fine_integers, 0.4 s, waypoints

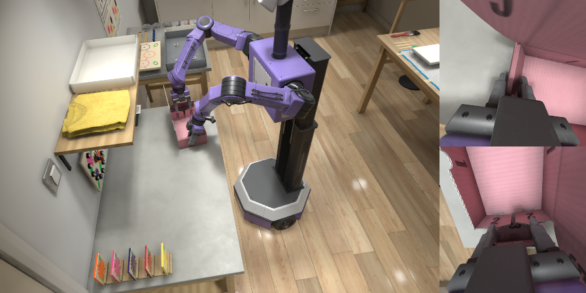R 485 -244 78, -2 0 -100, 100 2 -2, 66. L 502 -19 44, 41 -1 -91, -1 -100 0, 28. Base. Camera 615 1045 1150, -16 -65 -74, -95 30 -6
48452,-24359,7759,-21861,-22333,162,6610,50238,-1851,4356,30682,-195,6625,2781,0,0,0

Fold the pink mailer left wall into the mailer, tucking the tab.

48273,-24555,6745,-21834,-22331,263,6750,50582,-1554,3954,29236,-231,11378,2759,3,0,7
